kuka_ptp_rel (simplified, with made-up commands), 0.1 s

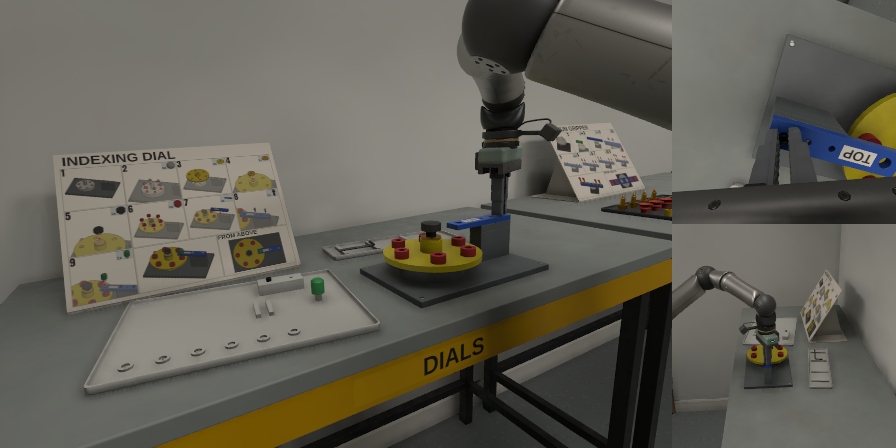R joints 47 62 -86 100 62 82 104, -28 -511 108, 0 0 -100, 93 38 0, 9. Torso joints 499. Camera 587 10 260, -42 -88 -22, -89 44 -6

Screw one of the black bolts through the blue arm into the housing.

PTP_REL {A1 -0.06, A2 -0.08, A3 0.01, A4 0.10, A5 0.00, A6 -0.03, A7 -0.16}
GRIP(18.6)
